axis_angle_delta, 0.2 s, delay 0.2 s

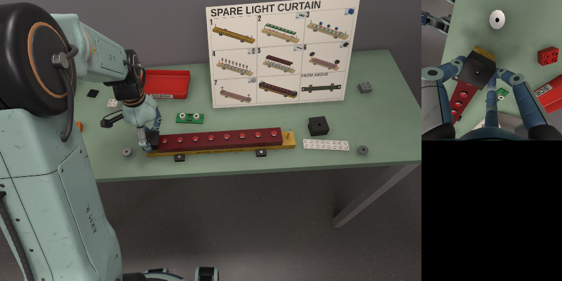R 425 16 60, 0 0 -100, 100 0 0, 29, tips 0 -56 147, 5 3 147, -5 3 147. Base. Camera -29 -196 722, 53 5 -85, -3 -100 -7

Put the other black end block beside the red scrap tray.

position: 0.4 0.0 4.8; rotation: -0.02 1.00 0.02 0.1; gripper: 3.1; thumb: 0.0 1.8 -0.1; index: -1.9 -1.1 -1.4; middle: 1.8 -1.1 -1.4
base: 0.0 0.0 0.0
